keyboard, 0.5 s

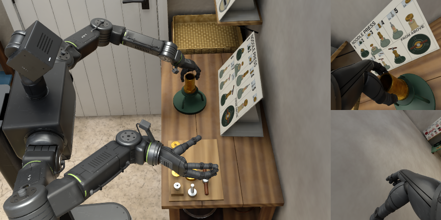R 69 847 578, 94 4 35, 35 -2 -94, 81, tips 13 -10 103, 18 89 104, 3 90 105, -11 90 102, -24 88 86. L 60 1306 1303, -2 100 -1, -95 -2 -30, 52, tips 13 -7 105, 20 -71 105, 5 -71 105, -8 -34 54, -18 -33 48. Base. Camera 1473, -3 76 65, 100 4 0

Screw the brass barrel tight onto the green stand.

L> q33 l1 x12 thumb 0 -7 0 index 0 6 0 middle 0 3 1 ring 0 0 1 little 0 0 1
